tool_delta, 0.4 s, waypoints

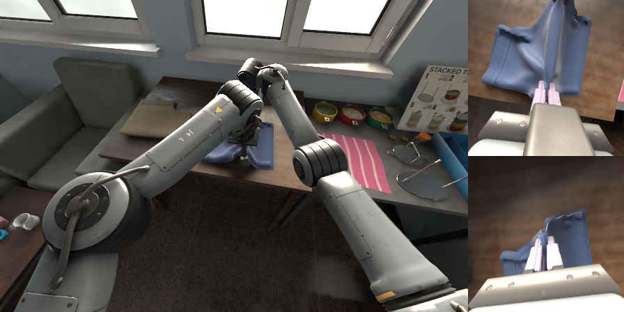R 65 478 591, 5 95 31, 99 0 -15, 11. L 36 478 404, 7 90 43, 99 0 -15, 8. Base. Head -18 54. Camera 1383, 0 81 59, 100 0 0

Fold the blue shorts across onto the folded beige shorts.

R501500496500500500495 L502500496500501500497 B500500500
